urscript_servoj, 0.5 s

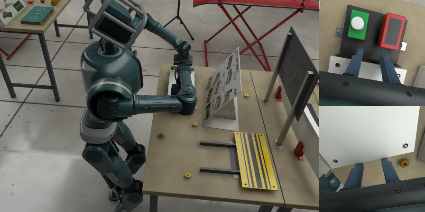R joints 81 -10 -97 80 -96 93 6, 361 102 66, -2 -18 -98, 100 -10 0, 36. L joints 91 77 -109 112 -115 83 -56, 392 451 69, 5 36 -93, 100 -9 2, 36. Torso joints 434. Base. Camera 215 -1078 1092, 2 75 -66, 100 0 3
servoj([1.4167, -0.1676, -1.6980, 1.3947, -1.6825, 1.6264, 0.1055]) # right
rq_move(171) # right
servoj([1.5887, 1.3451, -1.9108, 1.9472, -2.0142, 1.4542, -0.9741]) # left
rq_move(172) # left
set_torso([0.434])
set_base([0.000, 0.000, 0.0000])

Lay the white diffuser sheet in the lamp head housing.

servoj([1.4064, -0.1774, -1.6959, 1.3866, -1.6972, 1.5945, 0.1149]) # right
servoj([1.6309, 1.3263, -1.9732, 1.9548, -1.9883, 1.4207, -0.9531]) # left
